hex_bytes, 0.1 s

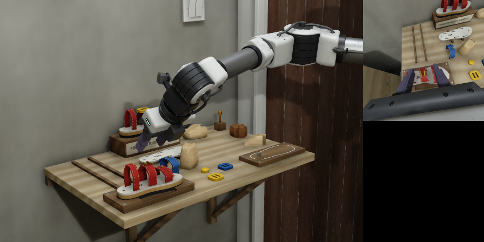R -79 357 1104, -43 72 54, 77 -1 63, 47. Base. Camera 1328, -1 27 96, 100 3 0

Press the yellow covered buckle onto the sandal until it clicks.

7AC91682C8067F47EC925800800800
